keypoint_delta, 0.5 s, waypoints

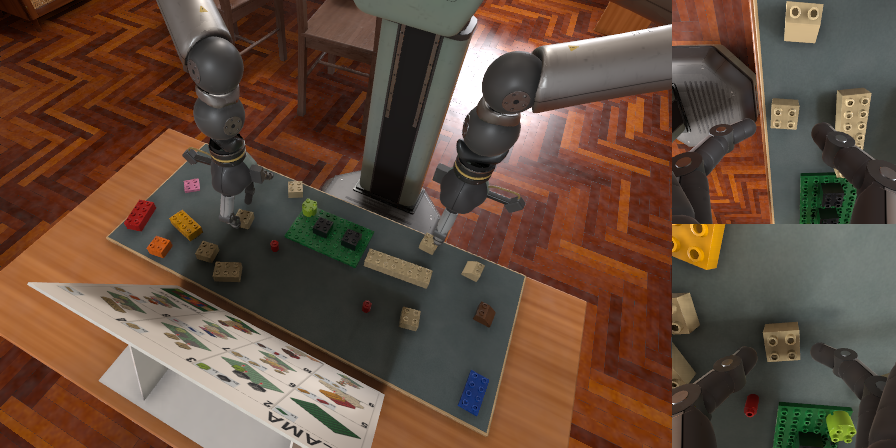R -160 639 503, 1 100 -1, 26 0 96, 44, tips 0 -32 145, 23 98 133, 0 30 146, -23 98 133. L 237 600 446, 0 100 -1, -53 -1 -85, 46, tips 0 32 145, 23 -103 129, 0 -31 146, -23 -102 129. Base. Camera 688, 4 80 59, 100 -5 0

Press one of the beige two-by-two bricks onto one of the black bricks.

R501516500504500522492500478t500512501i500503497m500487501r500503497 L500500501498501496503501504t500500500i500500500m500500500r500501501 B500500500
